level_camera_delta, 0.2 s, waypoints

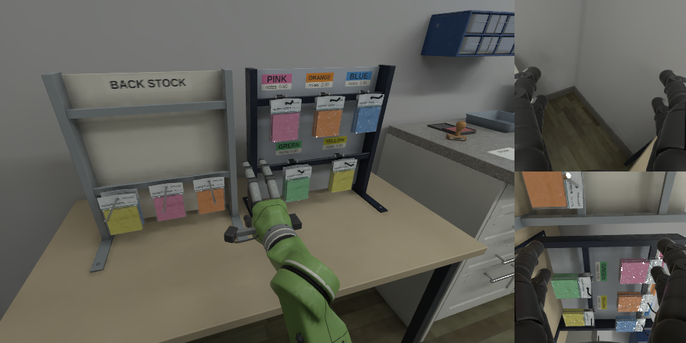R -6 298 475, -29 0 96, 0 -100 0, 126, tips 18 -71 147, 18 71 147, -18 71 147, -18 -71 147. L -609 139 150, -87 20 44, 40 -21 89, 126, tips 18 74 147, 18 -74 147, -18 -74 147, -18 74 147. Base. Head -5 27. Camera 510, 0 46 89, 100 0 0

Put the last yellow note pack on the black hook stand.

R452515482500499500500t500500500i500500500m500500500r500500500 L500500500 B500500500 E499500
